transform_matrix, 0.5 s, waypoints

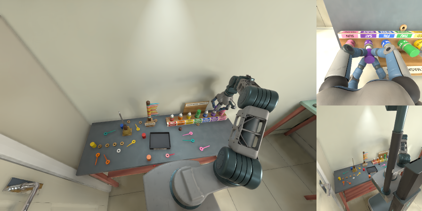R 482 -445 129, 11 3 -99, 76 64 10, 21, tips 0 -20 156, 20 0 157, 0 20 157, -20 0 157. Base. Camera 17 144 789, 66 -16 -73, -23 -97 0
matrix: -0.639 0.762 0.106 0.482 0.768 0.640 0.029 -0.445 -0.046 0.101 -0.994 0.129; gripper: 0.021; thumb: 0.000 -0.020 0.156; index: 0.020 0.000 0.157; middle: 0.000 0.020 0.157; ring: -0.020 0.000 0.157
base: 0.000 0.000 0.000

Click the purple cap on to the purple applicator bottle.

matrix: -0.638 0.762 0.107 0.482 0.768 0.639 0.029 -0.445 -0.046 0.101 -0.994 0.105; gripper: 0.006; thumb: 0.000 0.014 0.132; index: -0.030 0.000 0.108; middle: 0.000 -0.031 0.109; ring: 0.030 0.000 0.109
